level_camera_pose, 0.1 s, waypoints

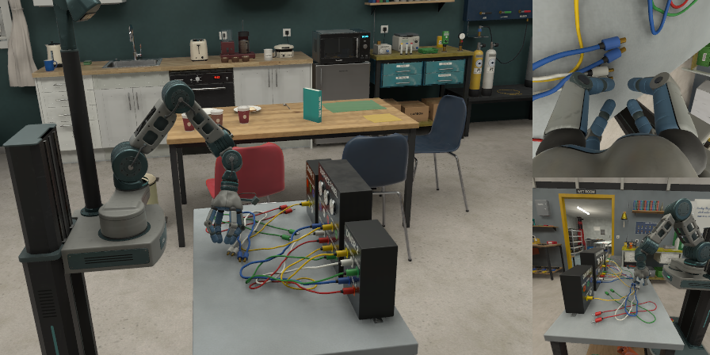R -167 800 1589, -13 87 -47, -85 -34 -39, 37, tips 0 -28 157, 28 0 157, 0 28 157, -28 0 157. Base. Camera 862, -1 35 94, 100 3 0
R458700647487587453415466461037t500500500i500500500m500500500r500500500 B500500500

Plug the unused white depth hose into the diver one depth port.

R458704645487588454414467461037i500500499r499500500
